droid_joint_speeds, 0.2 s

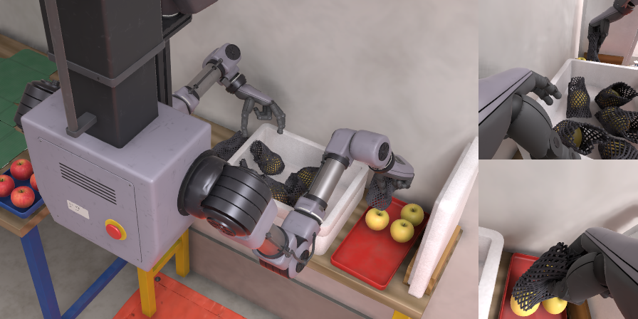R joints 24 5 92 -12 -83 25, 591 -349 153, 0 0 -100, 88 -47 0, 3, tips 15 38 124, 21 56 125, 5 55 125, -11 40 65, -27 38 58. L joints 48 -7 53 47 -92 -31, 606 29 152, -42 -40 -82, -61 79 -7, 83, tips 15 2 124, 25 -95 125, 5 -96 125, -11 -40 66, -27 -38 60. Torso joints 518. Base. Camera -654 -622 1376, 63 36 -69, 52 -85 3

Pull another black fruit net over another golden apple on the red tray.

[0.00, 0.00, 0.00, 0.00, 0.00, 0.00, 1.00, 0.000, 0.000, 0.000, 0.000, 0.000, 0.000, 0.000, 0.000, 0.000, 0.000, 0.000, 0.000, 0.000, 0.000, 0.000, 0.09, -0.10, -0.26, 0.07, 0.18, 0.61, 0.14, 0.000, 0.000, 0.000, 0.000, 0.000, 0.000, 0.000, 0.000, 0.000, 0.000, 0.000, 0.000, 0.000, 0.000, 0.000, 0.000, 0.000, 0.000, 0.00]
